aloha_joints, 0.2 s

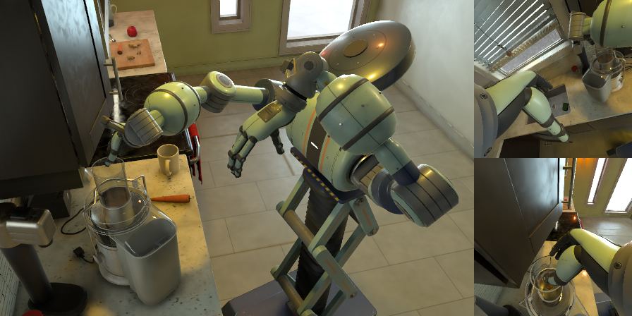R joints 118 -4 -107 36 -105 116 -30, 688 -135 1316, 52 -19 -83, -40 -92 -4, 41, tips 15 19 124, 21 75 126, 4 75 125, -12 75 122. L joints 143 42 -86 99 104 -102 58, 432 179 1448, 0 0 -100, -100 0 0, 96, tips 15 12 123, 21 -106 124, 4 -106 125, -13 -107 122. Torso joints 462. Camera 793 770 2025, -36 -68 -64, -89 46 1
[2.501, 0.739, -1.502, 1.722, 1.809, -1.788, 1.015, 1.00, 0.015, 0.012, 0.123, 0.021, -0.106, 0.124, 0.004, -0.106, 0.125, -0.013, -0.107, 0.122, 2.059, -0.077, -1.872, 0.634, -1.837, 2.025, -0.528, 0.43, 0.015, 0.019, 0.124, 0.021, 0.075, 0.126, 0.004, 0.075, 0.125, -0.012, 0.075, 0.122, 0.462]

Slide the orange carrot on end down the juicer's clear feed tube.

[2.501, 0.739, -1.502, 1.722, 1.809, -1.788, 1.015, 1.00, 0.015, 0.012, 0.123, 0.021, -0.106, 0.124, 0.004, -0.106, 0.125, -0.013, -0.107, 0.122, 2.059, -0.077, -1.872, 0.634, -1.837, 2.025, -0.528, 0.43, 0.015, 0.018, 0.124, 0.021, 0.075, 0.126, 0.004, 0.075, 0.125, -0.012, 0.076, 0.122, 0.462]
